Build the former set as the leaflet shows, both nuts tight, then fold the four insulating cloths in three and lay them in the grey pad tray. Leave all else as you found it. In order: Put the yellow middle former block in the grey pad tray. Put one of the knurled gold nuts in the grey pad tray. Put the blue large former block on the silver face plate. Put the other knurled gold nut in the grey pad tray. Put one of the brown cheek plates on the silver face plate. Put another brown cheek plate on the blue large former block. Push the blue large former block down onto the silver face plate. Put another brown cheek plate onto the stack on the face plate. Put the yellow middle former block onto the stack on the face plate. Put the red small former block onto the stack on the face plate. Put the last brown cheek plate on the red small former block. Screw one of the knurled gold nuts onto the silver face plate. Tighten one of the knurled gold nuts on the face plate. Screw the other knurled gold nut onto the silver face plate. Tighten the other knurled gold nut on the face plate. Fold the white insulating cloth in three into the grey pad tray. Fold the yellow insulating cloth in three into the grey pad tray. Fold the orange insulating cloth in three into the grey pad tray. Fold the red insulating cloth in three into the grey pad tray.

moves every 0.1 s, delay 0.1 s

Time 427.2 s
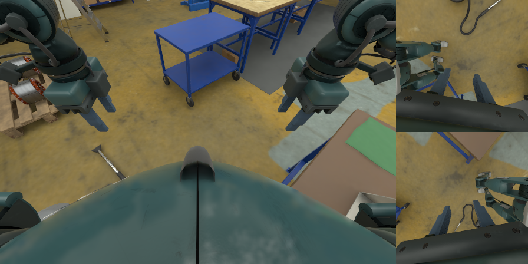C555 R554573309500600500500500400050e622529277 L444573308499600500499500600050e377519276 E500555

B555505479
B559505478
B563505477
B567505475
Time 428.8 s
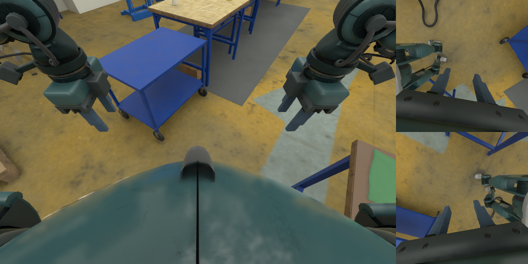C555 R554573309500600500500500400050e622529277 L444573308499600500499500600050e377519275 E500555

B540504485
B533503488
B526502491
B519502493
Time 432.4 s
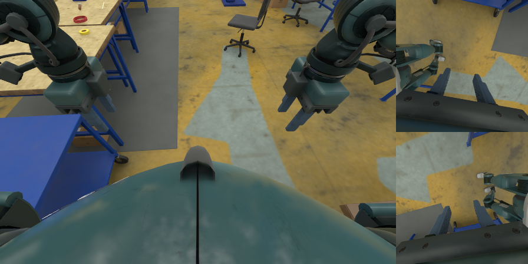C555 R554573309500600500500500400050e622529277 L444573308499600500499500600050e377519275 E500555

B511500493
hold
hold
hold
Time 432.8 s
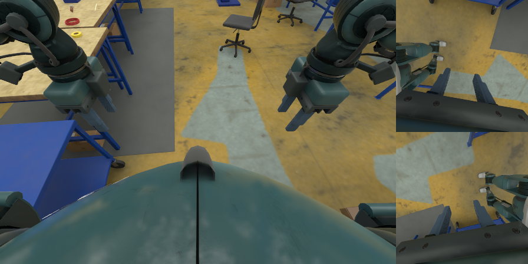C555 R554573308500600500500500400050e622529277 L444573308499600500499500600050e377519275 E500555

hold
hold
hold
B503500498
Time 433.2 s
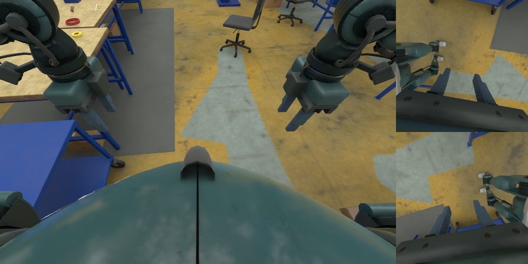C555 R554573309500600500500500400050e622529277 L444573308499600500499500600050e377519275 E500555

B508500495
B513501491
B519501486
B525501482
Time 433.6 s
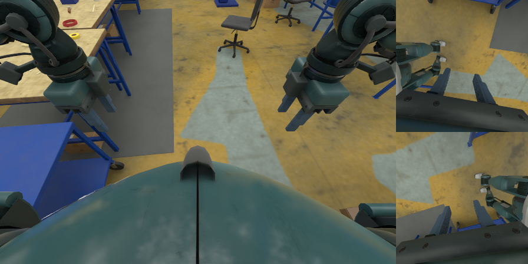C555 R554573309500600500500500400050e622529277 L444573308499600500499500600050e377519275 E500555

B530501479
B535501477
B539501473
B544500469
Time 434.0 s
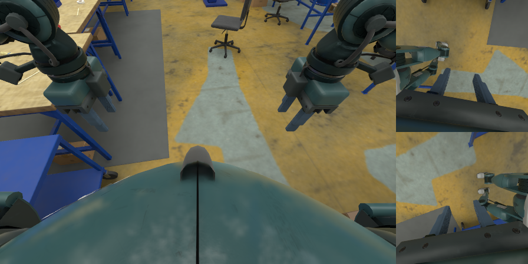C555 R554573309500600500500500400050e622529277 L444573308499600500499500600050e377519275 E500555

B549500466
B553501463
B557501461
B559501459
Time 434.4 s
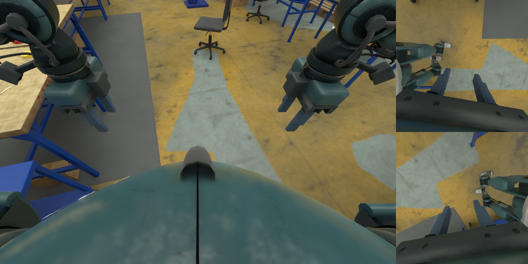C555 R554573309500600500500500400050e622529277 L444573308499600500499500600050e377519276 E500555

B562500457
B565500454
B567500453
B569500452
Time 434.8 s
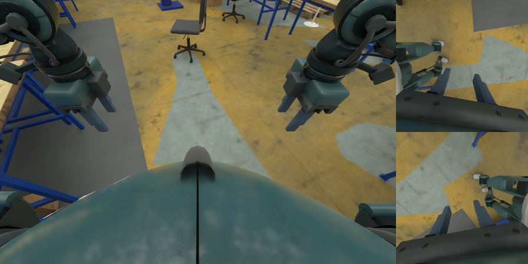C555 R554573309500600500500500400050e623529277 L444573308499600500499500600050e378519275 E500555

B571500451
B572500450
B573500449
B572500449
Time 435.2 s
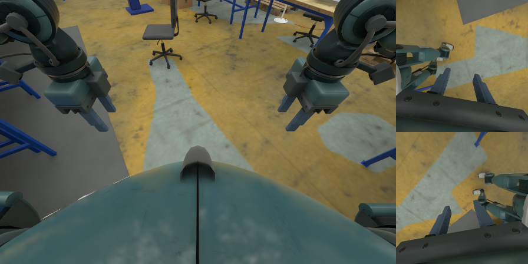C555 R554573309500600500500500400050e623529277 L444573308499600500499500600050e378519275 E500555

B573500449
B571500451
B571500451
B568500452
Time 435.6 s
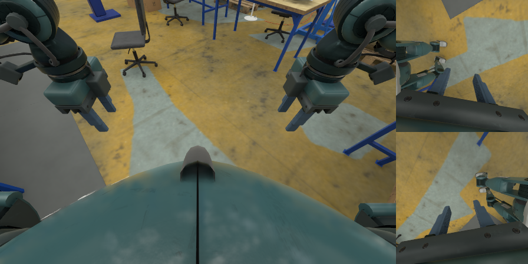C555 R554573309500600500500500400050e623529277 L444573308499600500499500600050e378519275 E500555

B567500453
B565500455
B562501457
B559501458
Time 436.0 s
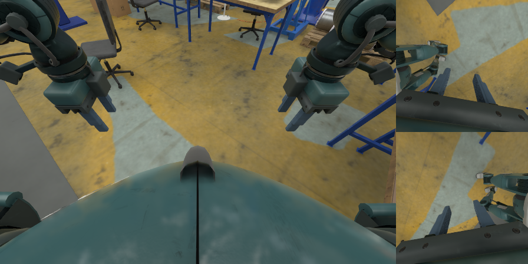C555 R554573309500600500500500400050e623529277 L444573308499600500499500600050e378519275 E500555

B555501462
B552500464
B548500467
B543501470
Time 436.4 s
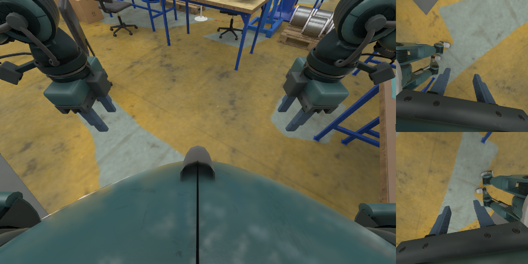C555 R554573309500600500500500400050e623529277 L444573308499600500499500600050e378519275 E500555

B538501473
B533501476
B528501480
B523501484
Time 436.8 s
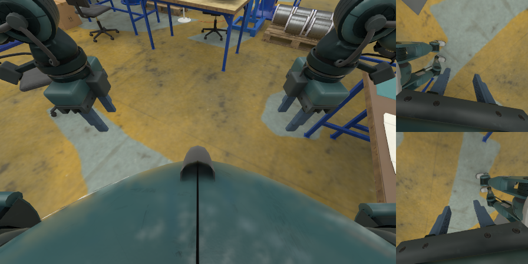C555 R554573309500600500500500400050e623529277 L444573308499600500499500600050e378519275 E500555

B519501487
B513500491
B507500495
hold
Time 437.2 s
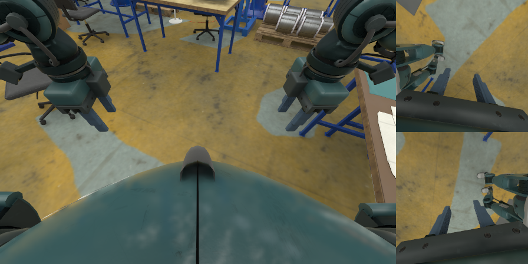C555 R554573308500600500500500400050e623529277 L444573308499600500499500600050e378519275 E500555

B504501499
B508501496
B513501493
B518501491
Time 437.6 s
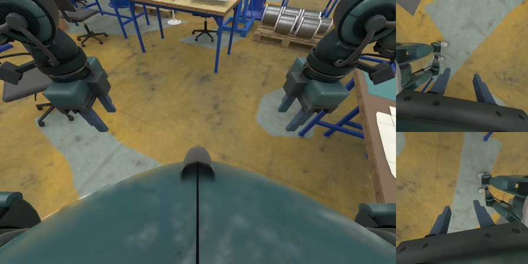C555 R554573309500600500500500400050e623529278 L444573309499600500499500600050e378519276 E500555

B524501488
B528501486
B532502484
B536502481
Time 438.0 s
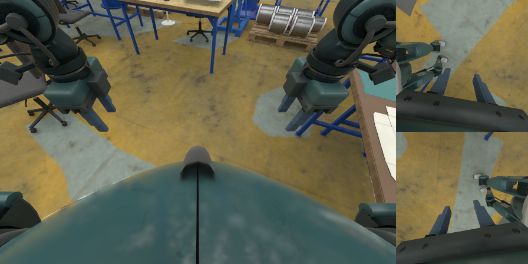C555 R554573309500600500500500400050e623529277 L444573308499600500499500600050e377519275 E500555

B540502479
B544502478
B548502476
B552502473
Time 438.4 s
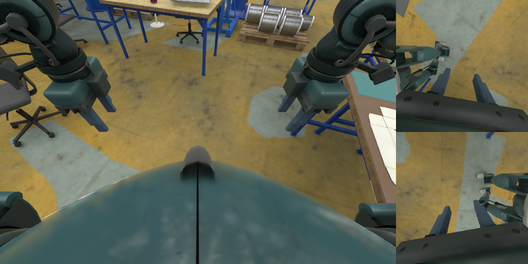C555 R554573309500600500500500400050e623529279 L444573308499600500499500600050e378519279 E500555

B554502472
B557502470
B561503468
B564503467
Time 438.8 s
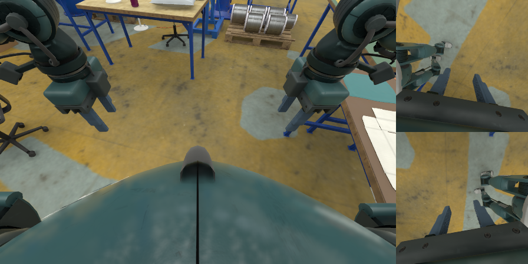C555 R554573309500600500500500400050e623529277 L444573308499600500499500600050e378519275 E500555

B566502467
B568502465
B570503464
B571503463
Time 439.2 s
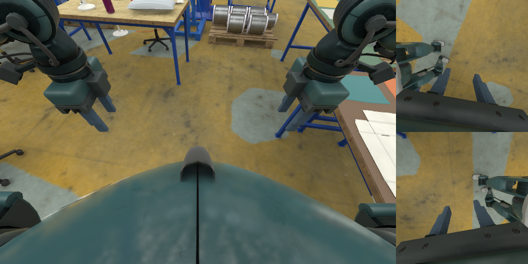C555 R554573309500600500500500400050e623529279 L444573308499600500499500600050e378519281 E500555

B571502463
B573502462
B573502463
B574503462
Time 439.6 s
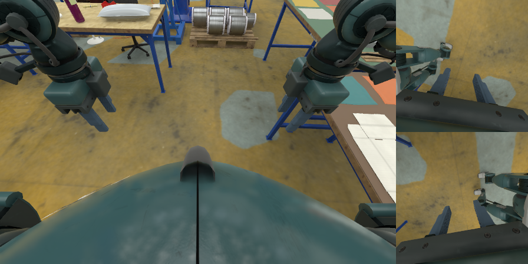C555 R554573309500600500500500400050e623529277 L444573308499600500499500600050e378519275 E500555

B574503462
B573502463
B571502463
B571502463
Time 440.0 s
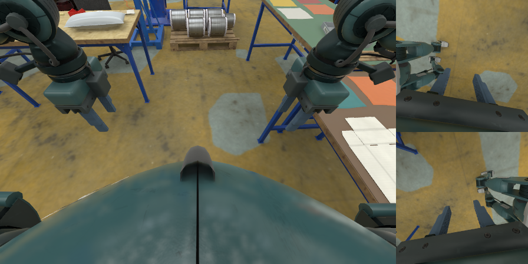C555 R554573308500600500500500400050e623529277 L444573308499600500499500600050e378519275 E500555

B569503464
B568503465
B566503466
B564502467
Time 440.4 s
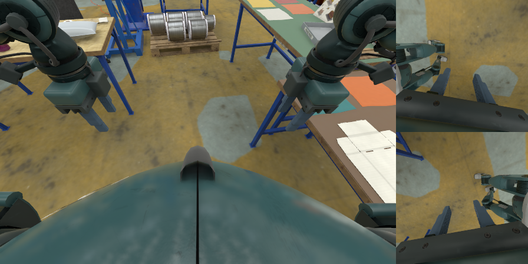C555 R554573309500600500500500400050e623529277 L444573308499600500499500600050e378519275 E500555

B561502469
B557502471
B554502472
B551502473
